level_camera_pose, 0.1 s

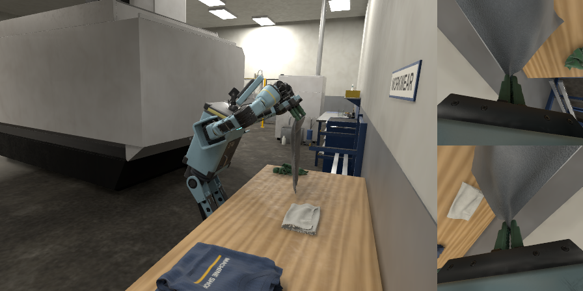R 458 163 1586, 57 78 -25, 76 -39 52, 6. L 556 160 1822, 61 75 -26, -20 46 87, 3. Base. Camera 1449, 0 20 98, 100 -2 0
R614541646557578475576461552006 L639540705561575474480546587003 B500500500

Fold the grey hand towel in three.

R614535643560575473575458552007 L639534703562574474481547586000
